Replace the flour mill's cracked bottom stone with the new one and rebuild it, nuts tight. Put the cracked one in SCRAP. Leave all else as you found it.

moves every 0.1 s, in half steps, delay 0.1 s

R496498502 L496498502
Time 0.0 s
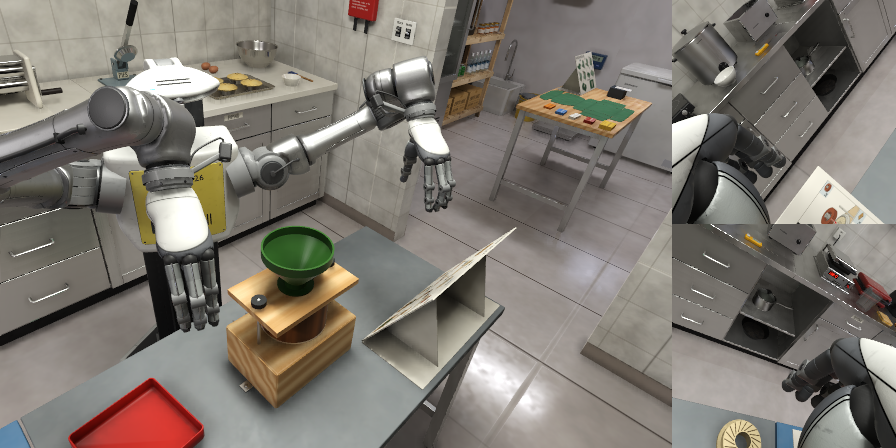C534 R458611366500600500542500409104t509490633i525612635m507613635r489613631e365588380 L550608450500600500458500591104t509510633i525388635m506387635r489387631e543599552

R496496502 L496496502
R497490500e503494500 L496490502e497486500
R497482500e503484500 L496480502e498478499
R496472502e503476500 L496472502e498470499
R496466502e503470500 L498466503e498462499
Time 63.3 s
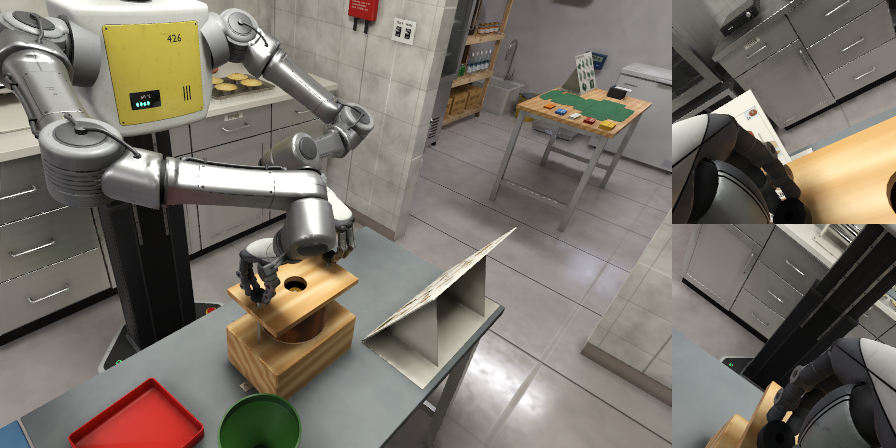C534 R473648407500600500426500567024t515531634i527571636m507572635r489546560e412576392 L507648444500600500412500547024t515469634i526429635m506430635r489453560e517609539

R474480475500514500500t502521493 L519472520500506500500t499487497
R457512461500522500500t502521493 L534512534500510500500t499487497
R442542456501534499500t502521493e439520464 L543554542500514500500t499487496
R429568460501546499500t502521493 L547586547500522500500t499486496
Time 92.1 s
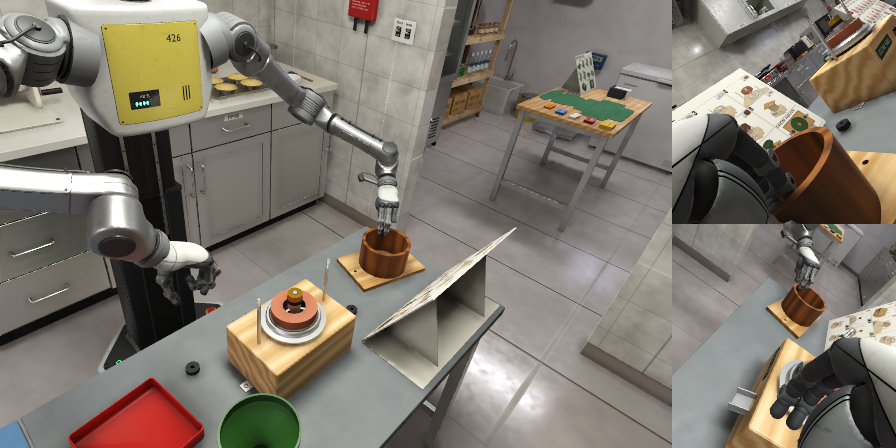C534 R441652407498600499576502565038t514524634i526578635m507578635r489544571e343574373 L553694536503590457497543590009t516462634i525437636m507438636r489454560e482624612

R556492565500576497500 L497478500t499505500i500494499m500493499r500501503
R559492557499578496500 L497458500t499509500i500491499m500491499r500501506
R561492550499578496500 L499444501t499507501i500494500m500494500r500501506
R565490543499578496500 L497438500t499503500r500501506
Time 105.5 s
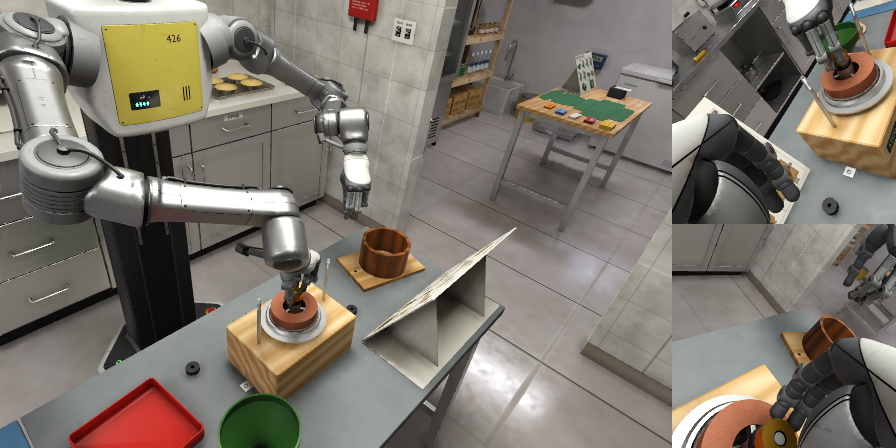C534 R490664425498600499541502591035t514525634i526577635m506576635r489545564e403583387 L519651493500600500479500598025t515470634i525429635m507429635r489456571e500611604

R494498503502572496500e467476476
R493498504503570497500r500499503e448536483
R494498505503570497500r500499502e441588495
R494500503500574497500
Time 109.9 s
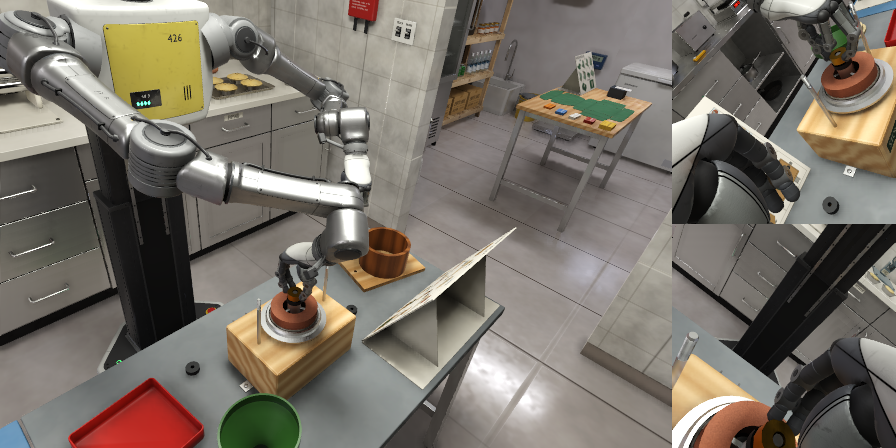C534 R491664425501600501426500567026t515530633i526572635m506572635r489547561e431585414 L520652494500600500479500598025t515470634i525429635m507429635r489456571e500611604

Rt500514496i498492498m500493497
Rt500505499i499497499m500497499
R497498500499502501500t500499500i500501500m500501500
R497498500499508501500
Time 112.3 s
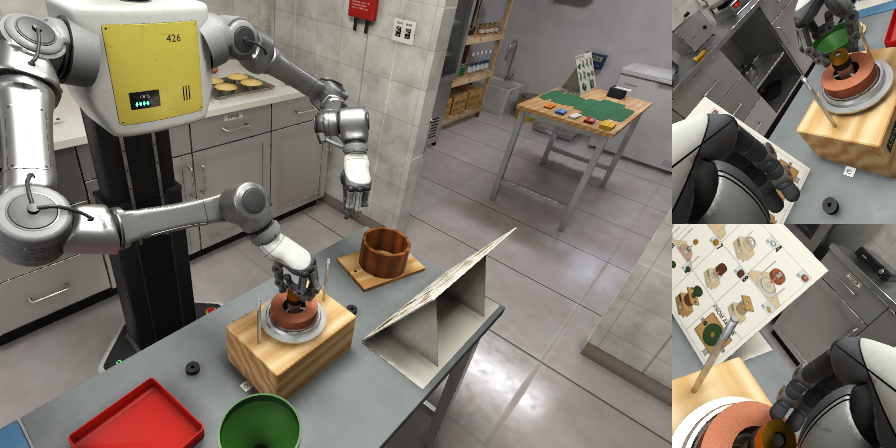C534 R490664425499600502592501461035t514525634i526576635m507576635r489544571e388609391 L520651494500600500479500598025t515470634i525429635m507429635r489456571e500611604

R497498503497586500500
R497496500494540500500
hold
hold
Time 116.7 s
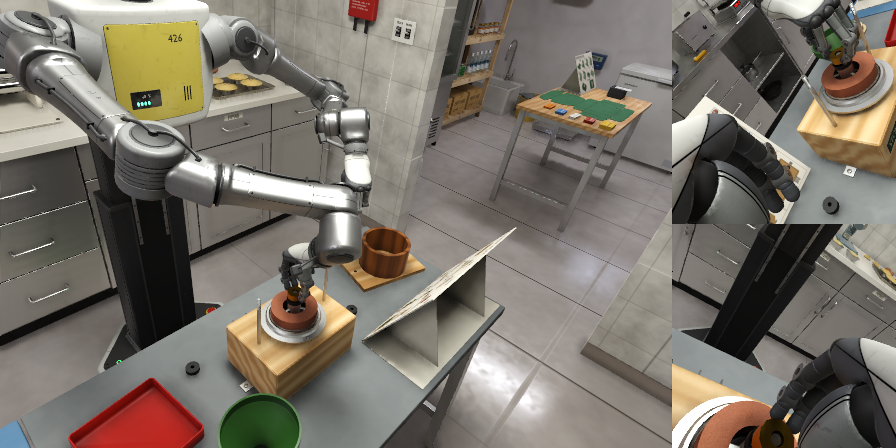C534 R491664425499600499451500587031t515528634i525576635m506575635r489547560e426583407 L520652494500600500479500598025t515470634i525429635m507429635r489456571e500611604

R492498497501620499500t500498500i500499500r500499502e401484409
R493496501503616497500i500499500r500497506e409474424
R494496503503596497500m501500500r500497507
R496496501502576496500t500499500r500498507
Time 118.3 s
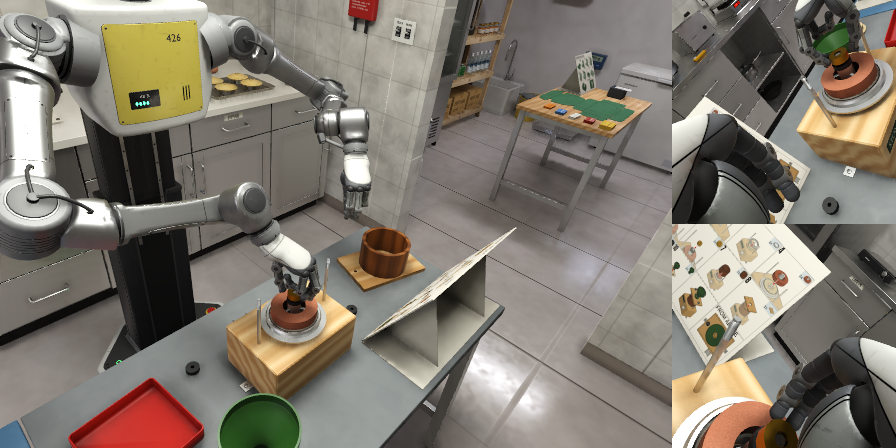C534 R490664426499600502593501462035t514525634i526576635m507577635r489543571e390603389 L520651494500600500479500598025t515470634i525429635m507429635r489456571e500611604

R499498501497590500500e557548570
R497498503496544501500
hold
hold
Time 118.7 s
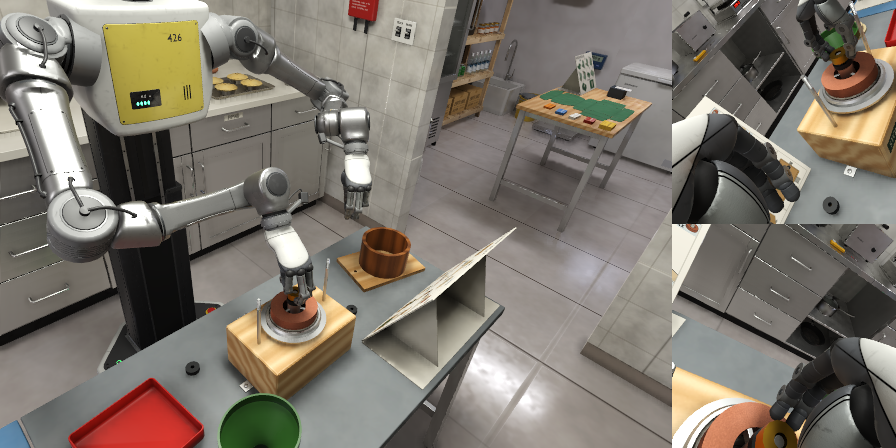C534 R490664426500600501554501416035t514525634i526576635m507577635r489543571e399613401 L520652494500600500479500598025t515470634i525429635m507429635r489456571e500611604

R496498498m500499500
Rt500503500i500497500m500496500
Rt501504500i500496500m500495500
R497498500500498500500t501504500i500496500m500495500
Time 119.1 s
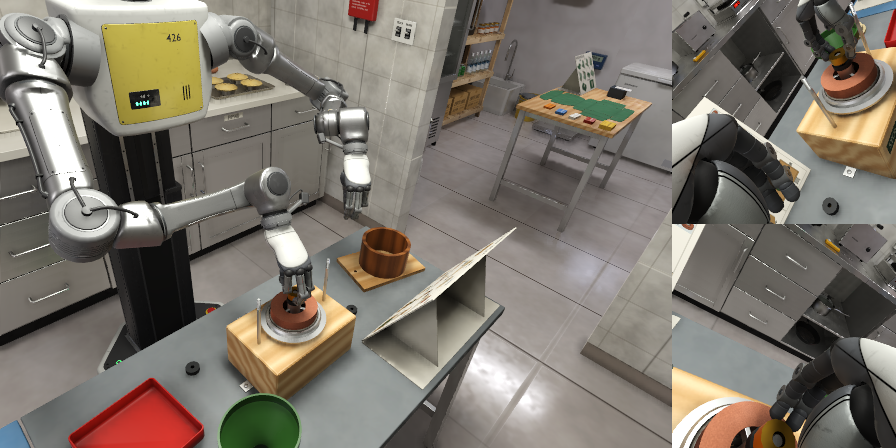C534 R490664426500600500553500415034t514526634i526575635m507575635r489543571e400613401 L520651493500600500479500598025t515470634i525429635m507429635r489456571e500611604

Rt501504500i500501500m500500499
R496498501500494500500i500499500m500497499
R496498501500488500500t501511498i499494499m500493498r500500498
R497498500500466500500t501517495i498489497m499489496r500500497
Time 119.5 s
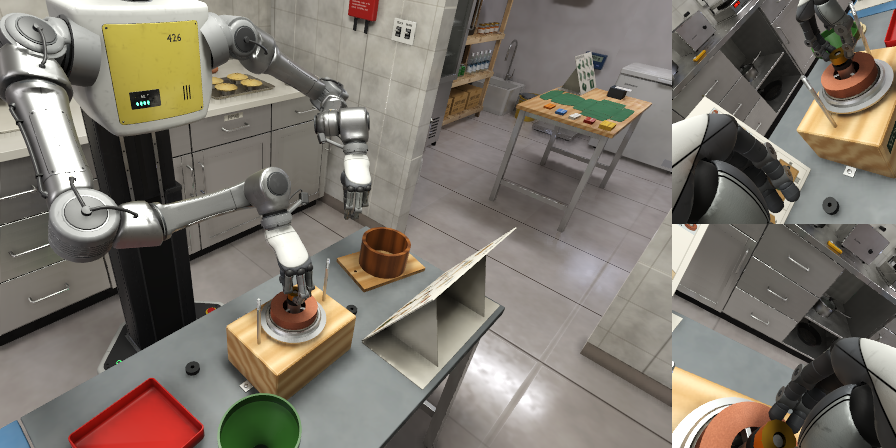C534 R490664426500600500555500417029t515529634i526575635m507574635r489543571e399613401 L520651493500600500479500598025t515470634i525429635m507429635r489456571e500611604

R497498500501440499500t501519494i498489497m499488496r500500497e466468455
R497498500501412499500t501520494i499488497m500488496r500500497
R496498498501390499500t501520494r500500497e451430434
R496498498503378500500t501520494r500500497
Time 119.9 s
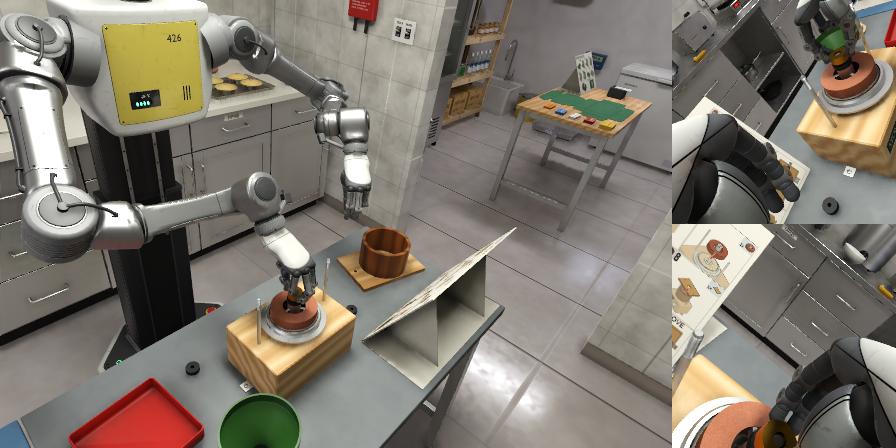C534 R490664425499600499583500445026t515530634i525573635m506572635r489543568e393607392 L520651493500600500479500598025t515470634i525429635m507429635r489456571e500611604

R496498501503380500500t501520494r500500497
R496498501504404499500t501520494r500501497e514396468
R496498501504430499500t501520494r500501497
R496498501503442500500t501520494
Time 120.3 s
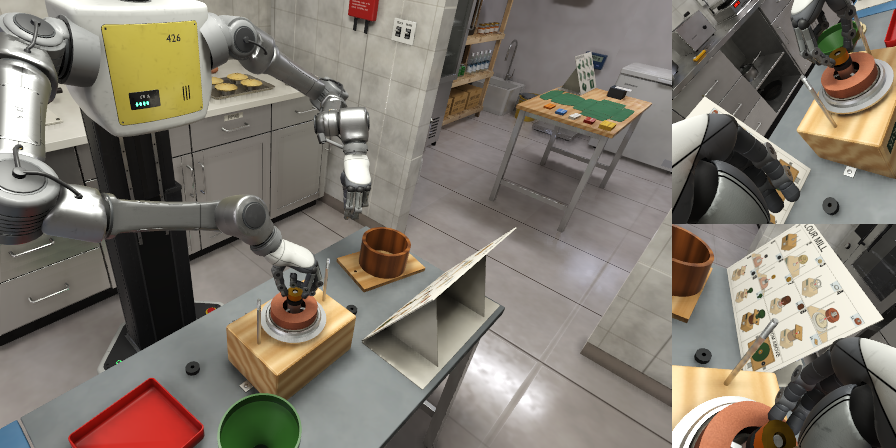C534 R490664425499600499597501523026t515530634i526572635m507572635r489544564e390586382 L520651493500600500479500598025t515470634i525429635m507429635r489456571e500611604

R496498501501444501500t501520494r500501498
R496498498500448500500t501520494e567402522
R499498499500454500500t501520494r500502499e543464520
R497498500499454501500t501520494e512534510
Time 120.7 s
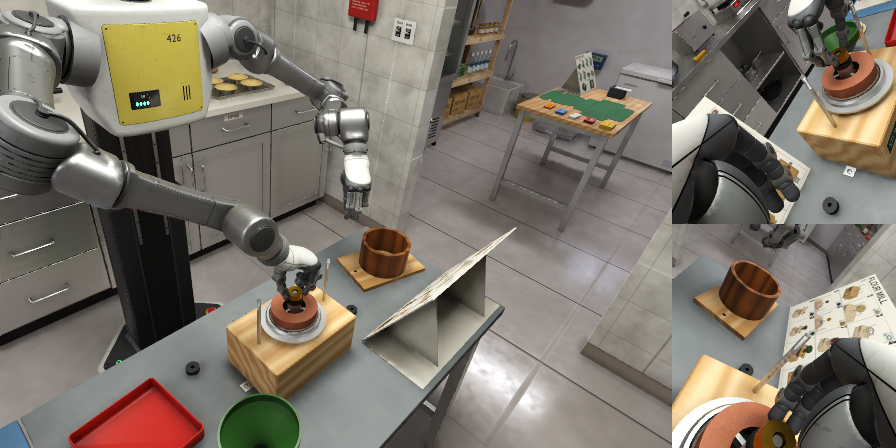C534 R490664425500600500580500560026t515530634i526572635m507572635r489545561e401566383 L520652493500600500479500598025t515470634i525429635m507429635r489456571e500611604

R496498501500452500500t501521493e494574505
R494498500501452501500t501521493e497578511
R496498498500438503500t501521493
R497498500499410501500t501520494
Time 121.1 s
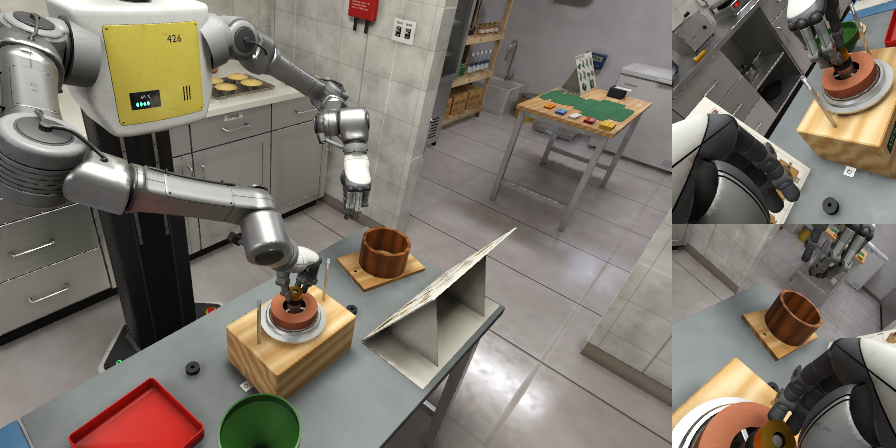C534 R490664425501600500556500583026t515530634i526572635m507572635r489547560e401576385 L520651493500600500479500598025t515470634i525429635m507429635r489456571e500611604

R499498501499388501500t501519494
R499498501499378501500t501520494m499489496e612520595
R497498500499376501500t501520494
R497498500499378501500t501520494e610494619
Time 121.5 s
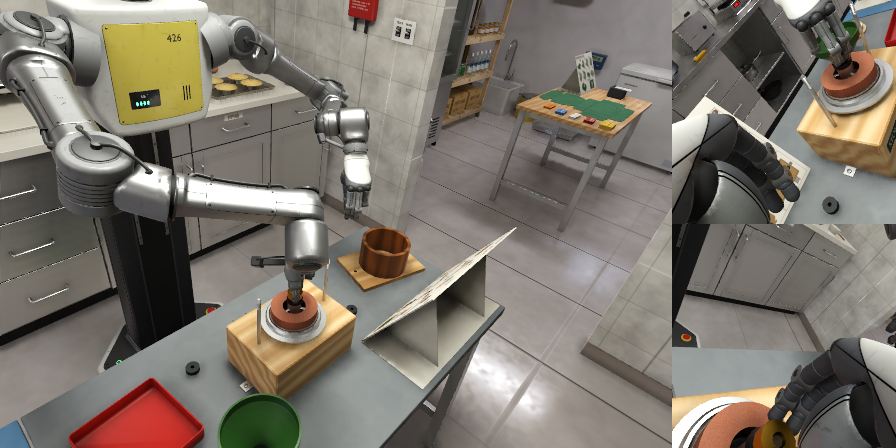C534 R491664425501600500485500599026t515530634i526572635m507572635r489547560e416584397 L520652494500600500479500598025t515470634i525429635m507429635r489456571e500611604

R497496500497400503500t501520494
R497496500496446501500t501520494
R496498498496482501500t501520494
Rt501520494
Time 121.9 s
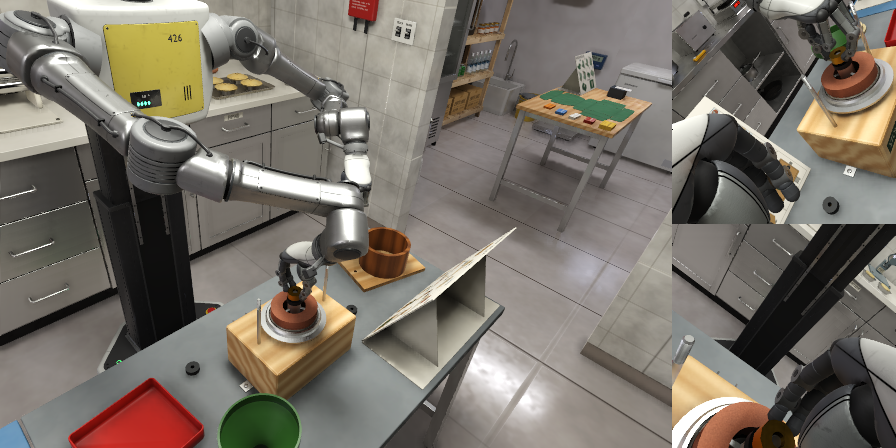C534 R491663425500600502427499568026t515530634i526572635m507571635r489547560e431583414 L520652494500600500479500598025t515470634i525429635m507429635r489456571e500611604

Rt501520494m500490497
Rt500511497i499494498m500495498
R496498498497502500500t500501500i500499500m500499500
R496498498499504499500t500499500i500501500m500500499
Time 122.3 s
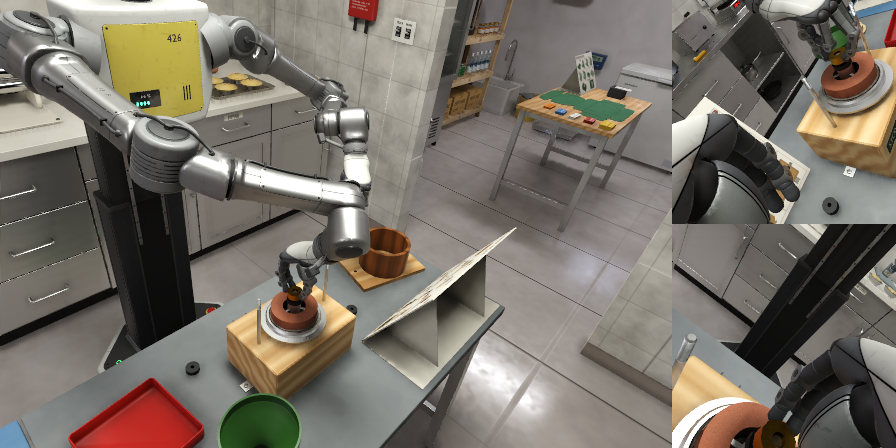C534 R491663425500600501426500567026t515530634i526572635m507572635r489547560e432583415 L520651494500600500479500598025t515470634i525429635m507429635r489456571e500611604

R496498498500510500500m500501500
R496498498500526500500t500499500i500501500
R494498500500554500500e471498461
R494498500500584500500t500497500i500503500m500502500
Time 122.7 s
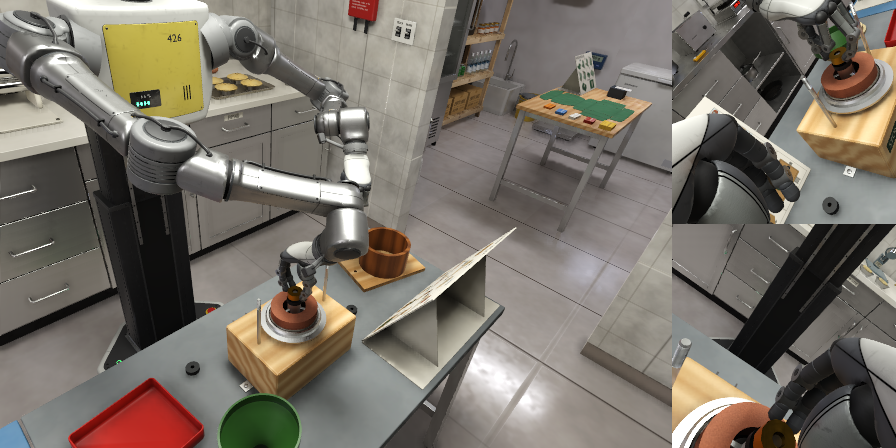C534 R491663425500600500432500573030t515528634i526574636m507574636r489547560e430583413 L520651493500600500479500598025t515470634i525429635m507429635r489456571e500611604

R493498498500604497500e419494409
R493496498500616497500i500501500m500503500r500499502
R493496498503620497500r500498505e401480412
R493496501503612497500r500498507
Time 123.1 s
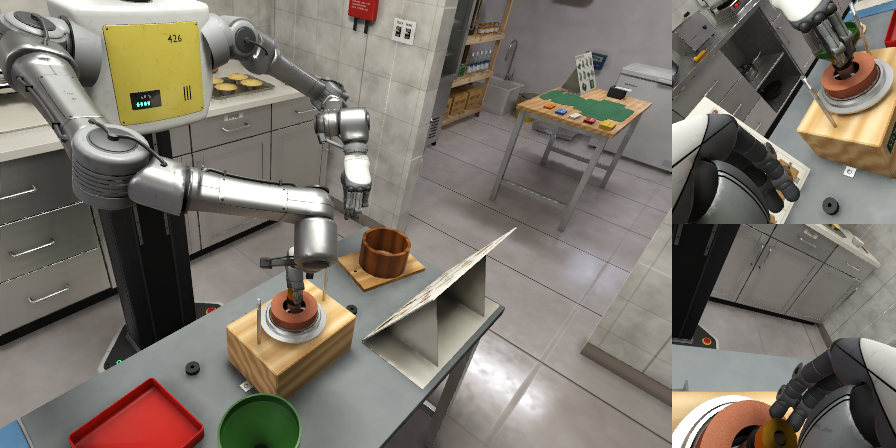C534 R490664425499600498495502600035t514525634i526577636m507576636r489546561e415581395 L520652493500600500479500598025t515470634i525429635m507429635r489456571e500612604

R496496501503592497500r500499506e446458455
R497496503502574496500r500499504
R499498501502568496500r500499503e497426489
R496498501502560496500i499500500e500436494
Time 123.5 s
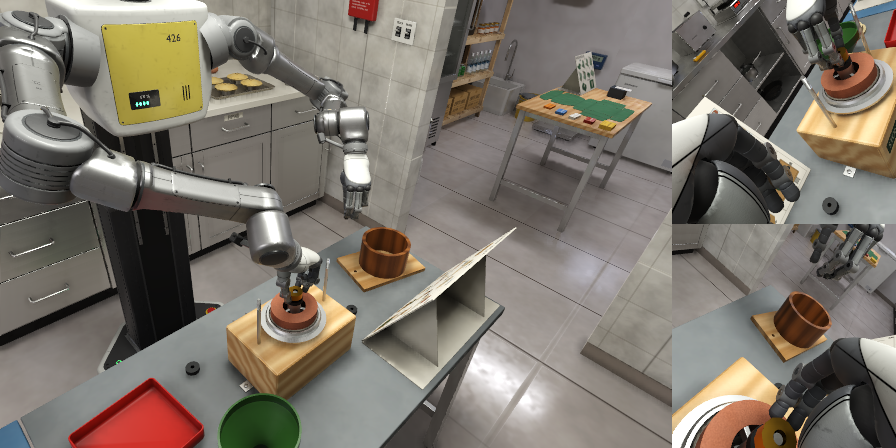C534 R490664424498600499560502580036t514525634i526577636m507577636r489544569e403571385 L520651494500600500479500598025t515470634i525429635m507429635r489456571e500611604

R491496505503550497500e476502487
R490498510503544497500r500500501e443578477
R493500504500546497500
R496498498500548497500
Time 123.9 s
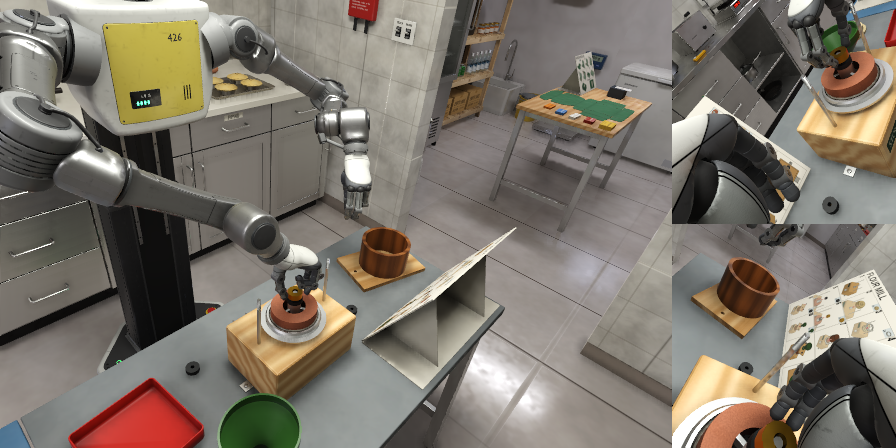C534 R490663425499600500586501551036t514525634i525577636m507577636r490543570e398570382 L520652494500600500479500598025t515470634i525429635m507429635r489456571e500611604

R499498501500564497500
R498500504499592499500
R498500504499614499500e492620544
R499498501497622497500
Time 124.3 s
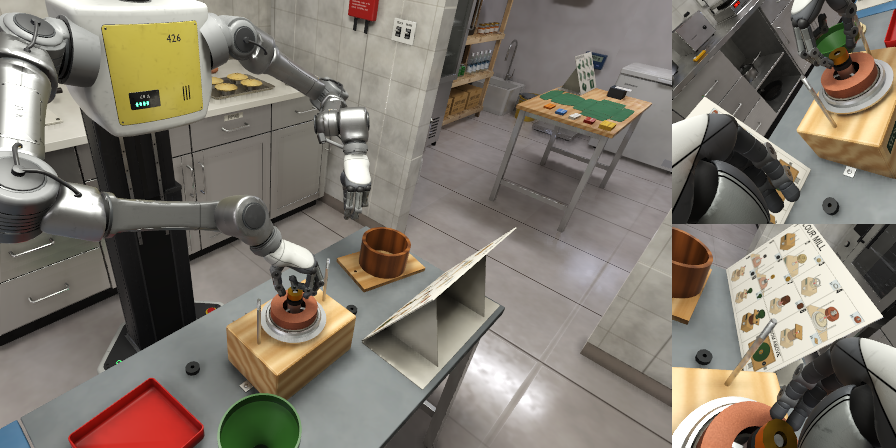C534 R490664425498600501600502505036t514525634i525577636m507577636r489543571e389592383 L520651493500600500479500598025t515470634i525429635m507429635r489456571e500611604

R500496503497622497500e549582569
R500498503497620500500
R500498503497590500500
R497498503496544501500
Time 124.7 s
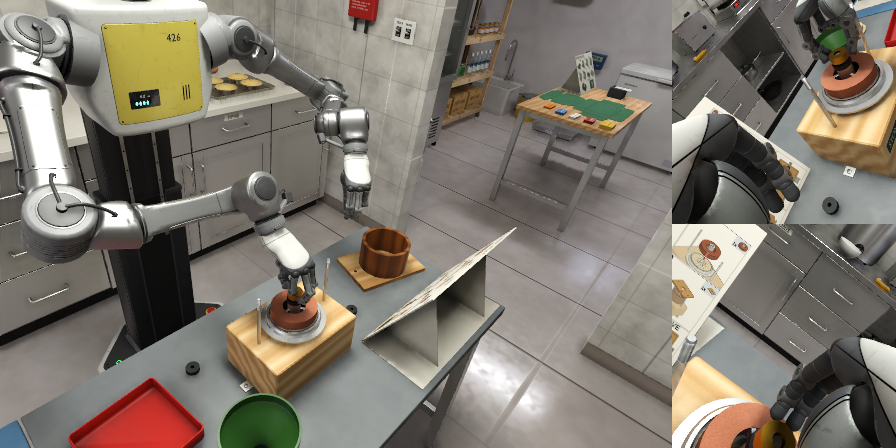C534 R490663425500600502568501427036t514525634i525577636m507577636r489543571e396610396 L520651493500600500479500598025t515470634i525429635m507429635r489456571e500611604

hold
hold
Ri500499500m500499500
Rt500503501i500496500m500495500
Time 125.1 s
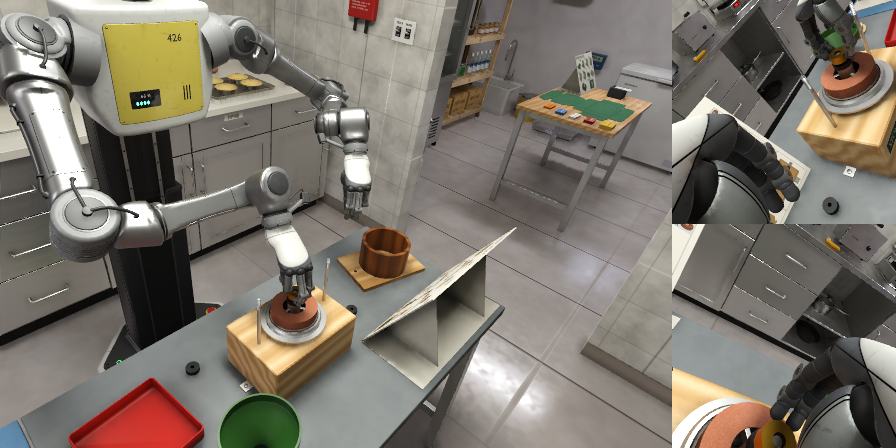C534 R490663425500600500553501415036t514525634i525577636m507577636r489543571e399613401 L520651493500600500479500598025t515470634i525429635m507429635r489456571e500611604

Rt501504501i500494500m500494500
R499498501500498500500t501505500i500494500m500494500
Rt501506500i500499500m500499500
R496500501500494500500t501505499i500497499m500497499
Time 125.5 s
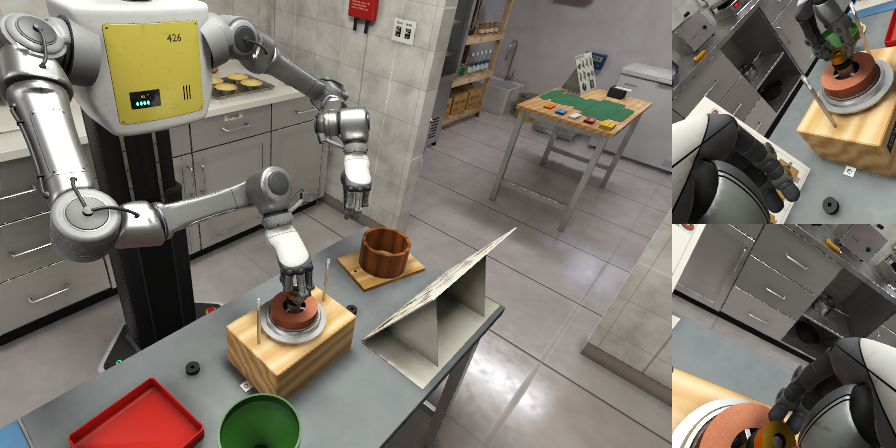C534 R490663425499600500553500415029t515528635i526573636m507573636r489543571e400613401 L520652493500600500479500598025t515470634i525429635m507429635r489456571e500611604

R496500501499488499500t501513497i499493498m500493497r500500498
R496498501500466500500t502520494i499488497m500489496r500500497e481478471
R496498498501440499500t502522493i498487496m500488495r500500497
R496498498501412499500t502521493r500500497e452448438
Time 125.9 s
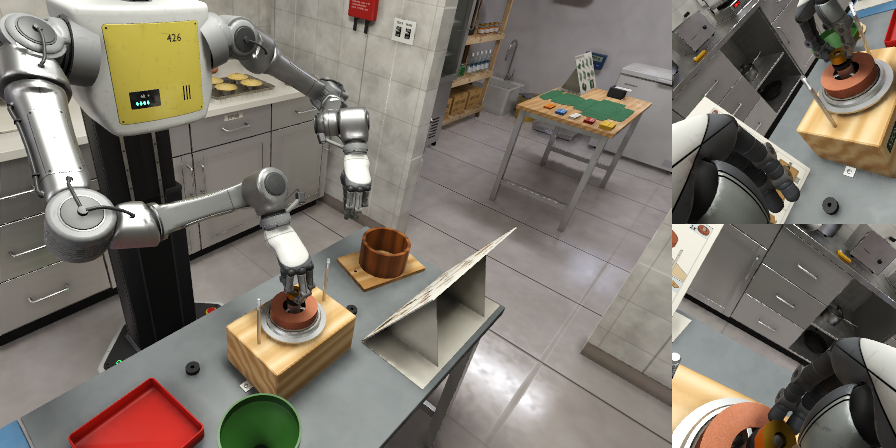C534 R490663426499600499563500422026t515530634i526572636m507573636r490543569e398611398 L520651494500600500479500598025t515470634i525429635m507429635r489456571e500611604

R496498498501390499500t502521494r500500497
R496498498501378501500t502521493i499489497r500500497
R494498500503380500500t502521493r500500497e490392449
R496498498504404499500t502521493r500501497
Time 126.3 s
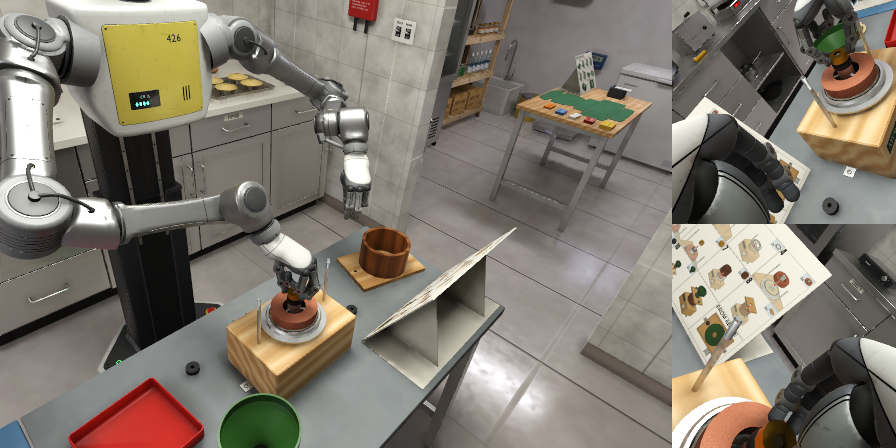C534 R490663425499600499599501485025t515530634i526572635m507572635r490543565e389598386 L520651493500600500479500598025t515470634i525429635m507429635r489456571e500611604

R497498500504428499500t501521494r500501497
R496496501503440500500t501521494i498489497
R496498501503444500500t502521493r500501498
R497498497500448500500t502521493e569406523
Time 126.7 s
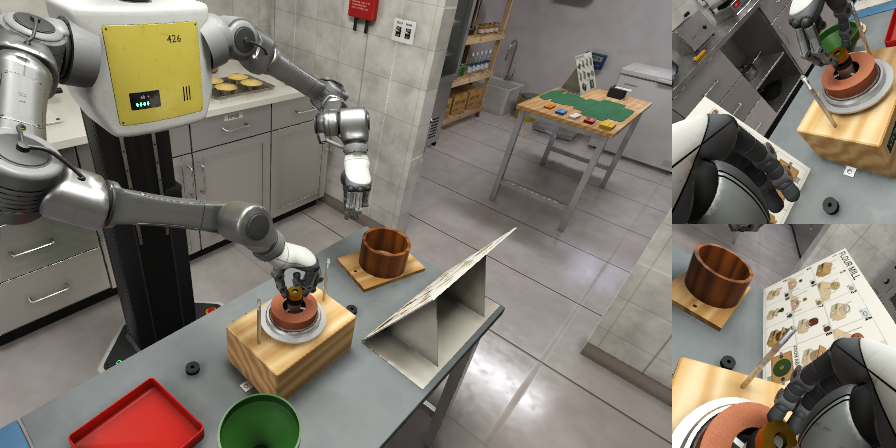C534 R490663425500600500590500544025t515530634i526571635m507572635r490544562e394577381 L520651493500600500479500598025t515470634i525429635m507429635r489456571e500611604

R497496497497452500500t502521493r499502499e539468518
R497496500499452501500t501521494e508538509
R497496500501452501500t502521494e496576507
R497496500501450501500t502521494e502574514
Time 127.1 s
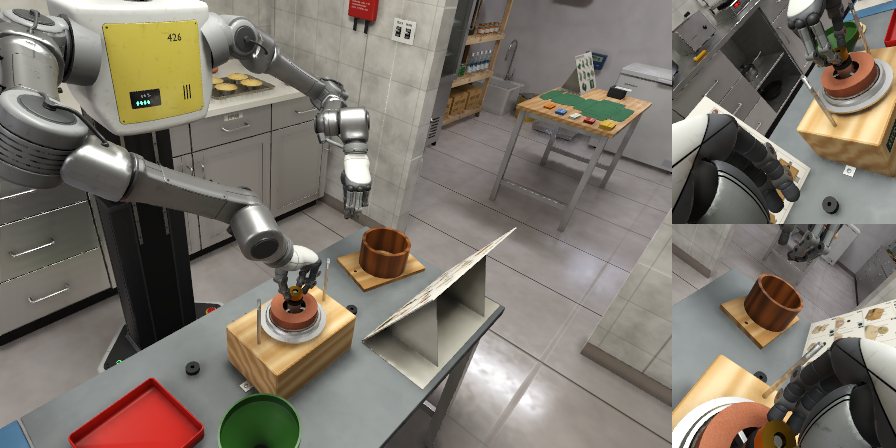C534 R490663425500600499569501573025t515530634i526571635m507572635r489546560e401569384 L520652494500600500479500598025t515470634i525429635m507429635r489456571e500611604

R499498499499432501500t502521494
R499498499499404501500t502521494
R497496500501384501500t501520494
R499494501500378503500t502521494e610516597
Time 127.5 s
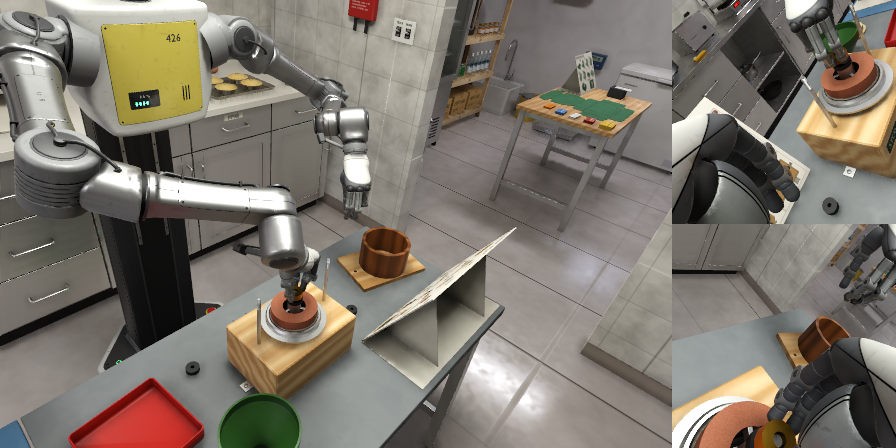C534 R490663425501600499524501597025t515530634i526572635m507572635r489547560e407581389 L519651493500600500479500598025t515470634i525429635m507429635r489456571e500611604

R499494501499376501500t502521494
R499490501497376503500t502521494e611488621
R496490501497408503500t502520494e581488594
R496490501496456504500t502521494
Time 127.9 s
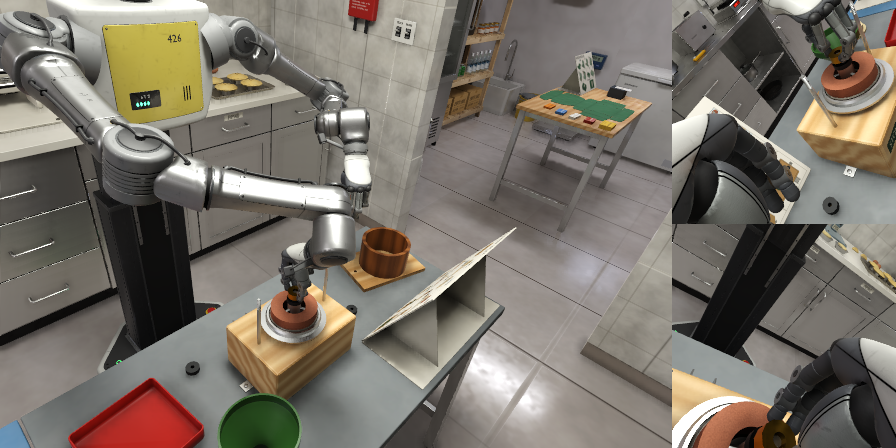C534 R491663425502600501440500580025t515530634i526572635m507572635r489547560e427583409 L520652493500600500479500598025t515470634i525429635m507429635r489456571e500611604

R494494500497488503500t502521494i497488497
Rt502521494m499489497
Rt502520494i498489497m500490497
Rt501518495i498490497m500491497
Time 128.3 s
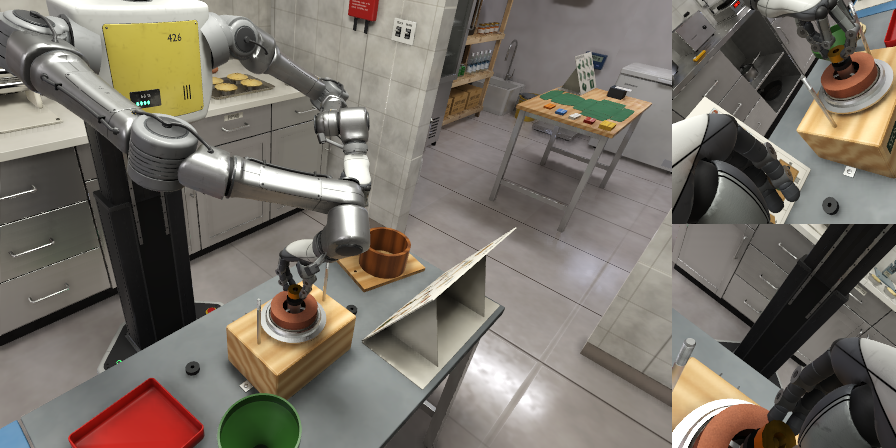C534 R491662425500600501426500567025t515530634i526571636m507572635r489547560e431581414 L520651493500600500479500598025t515470634i525429635m507429635r489456571e500611604

R496492501t501518495
R494476500t501518495i498490497
R496456498t501519494
R486448500500506500500t502521493i498488496m500490496
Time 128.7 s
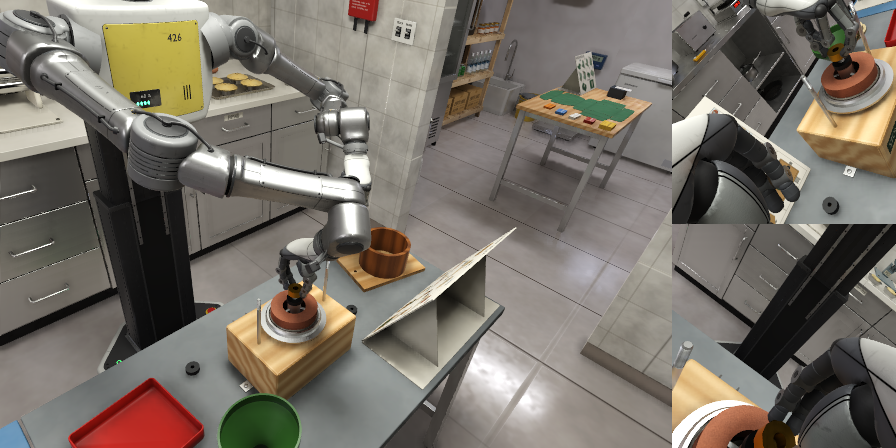C534 R491660425500600500426500567026t515530634i526571636m507572636r489547560e431581413 L520652494500600500479500598025t515470634i525429635m507429635r489456571e500611604

R469452505500512500500t501518495i499490497m500491497
R439470503500526500500t502520494i499489497m500490497e437476422
R407496497501540499500t502522493i498489497m500490496e407486401
R389522484503552500500t502522493e383502399
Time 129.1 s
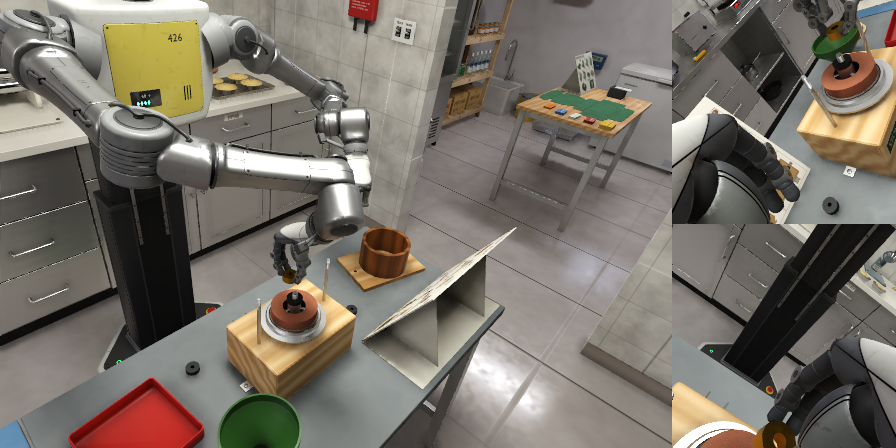C534 R485652426500600499432501574025t515530634i526571635m507572636r489547560e423575402 L520652494500600500479500598025t515470634i525429635m507429635r489456571e500611604

R388542471503560500500t502521494e372516412
R399556458503566500500t502521494e372526428
R414568447503572500500t502521494e373528444
R430578437503574500500t502521494e386538461
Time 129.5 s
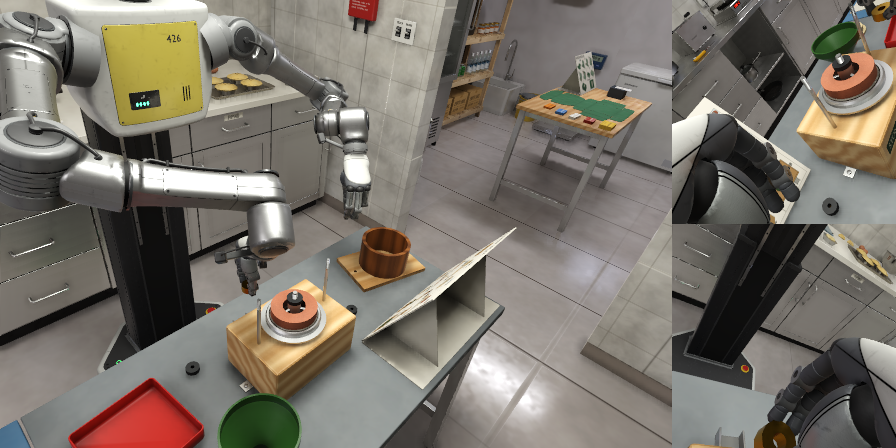C534 R464659420501600499467501595025t515530634i526571635m507572635r489547560e397576382 L519651493500600500479500598025t515470634i525429635m507429635r489456571e500611604

R441586432503574500500t502521494e396540474
R454592431501574499500t502521494e413544486
R465598434500572497500t502521494e429546495
R475604441500568497500t502522494e452552504
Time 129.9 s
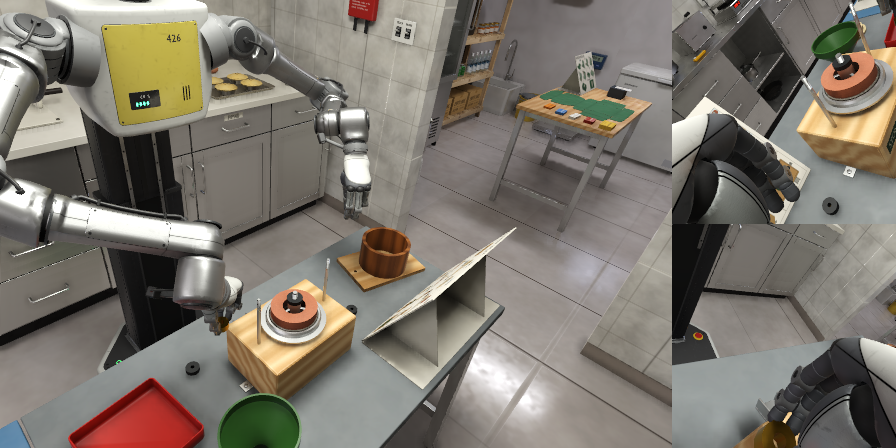C534 R452677407500600500520500598025t515530634i526571635m507572635r489547560e375583376 L520651493500600500479500598025t515470634i525429635m507429635r489456571e500611604

R482610451499562499500t502522494
R488608464499552499500t502522494
R492602480499540499500t502522493
R495578491499524499500t502522493
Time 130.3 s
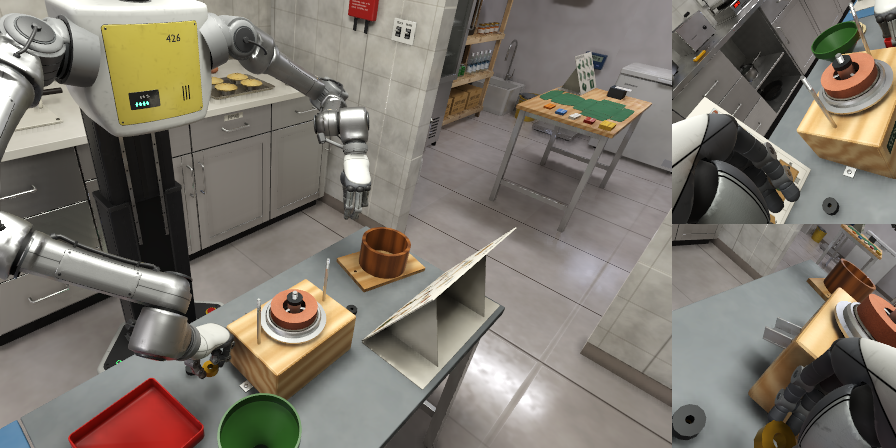C534 R448699397500600500560500580025t515530634i526571635m507572635r489547560e367595378 L520651493500600500479500598025t515470634i525429635m507429635r489456571e500611604

R494550497497510497500t502522493e507530516
R497528500t502521493e510518510
R499518499t502521493
R499512501t502521493
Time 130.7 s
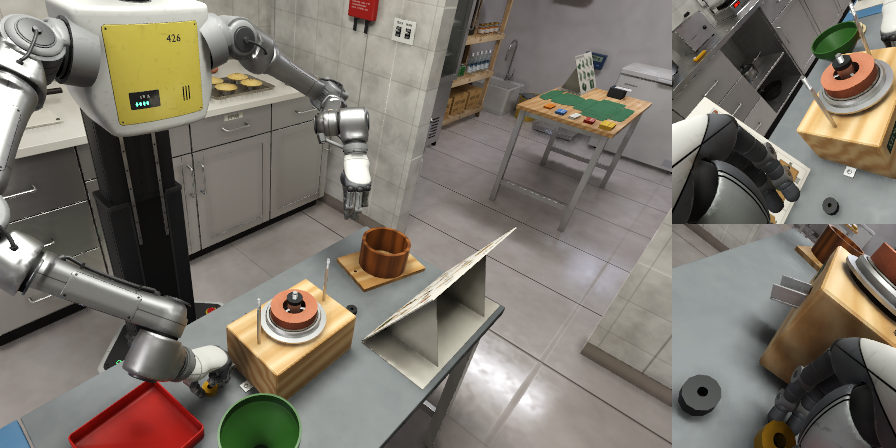C534 R448711395501600500568499573025t515530634i526571635m507572635r489547560e368602382 L520651493500600500479500598025t515470634i525429635m507429635r489456571e500611604

Rt502521494
Rt502521494
R496498501t502521494
Rt502521494
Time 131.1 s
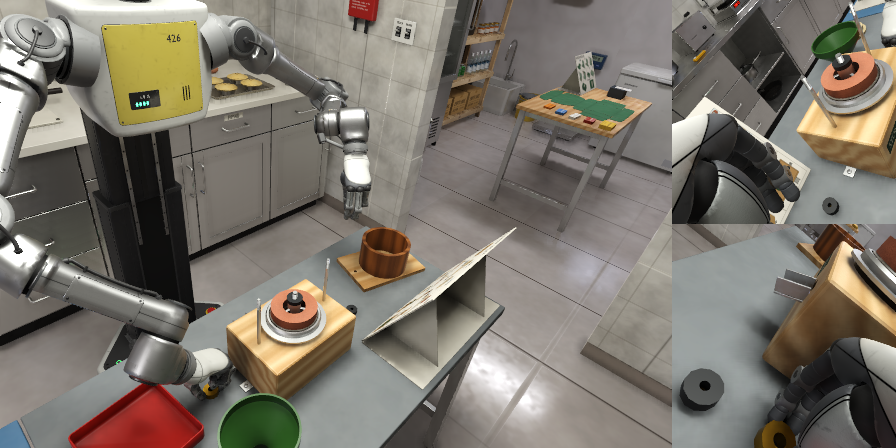C534 R448713395501600500568499573025t515530634i526571635m507572635r489547560e369604382 L520651493500600500479500598025t515470634i525429635m507429635r489456571e500611604

Rt502521494
Rt502521494
R499498501t502521494
Rt502521494
Rt502522494
Rt502522494
Rt502522494
R499500501t501515496i499492498m500493498
R499500501500502500500t500504499i500498499m500498499
Rt500499500i500501500m500501500
hold
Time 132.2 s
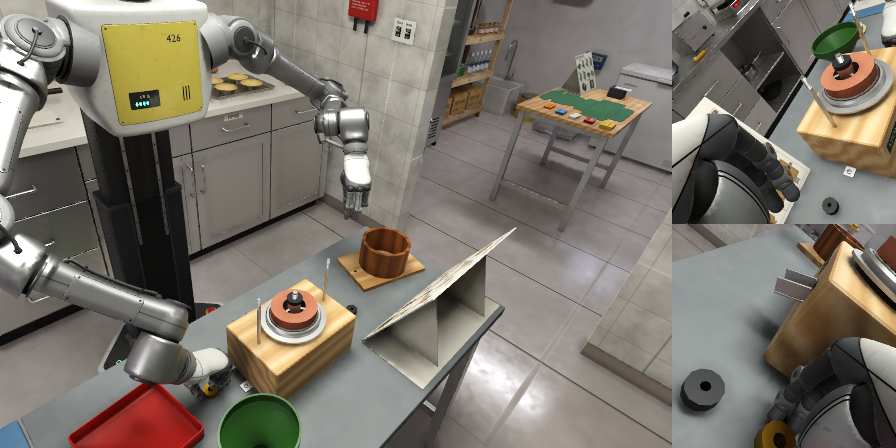C534 R448713395501600500569500573026t515529634i526571635m507572635r489547560e368604382 L520651493500600500479500598025t515470634i525429635m507429635r489456571e500611604

R499496501i499501500m500501500
R499482501t500499500i500501500m500501500
R499468501t500497500i500503500m500503500
R499458501t499493500i500507500m500507500r500498503
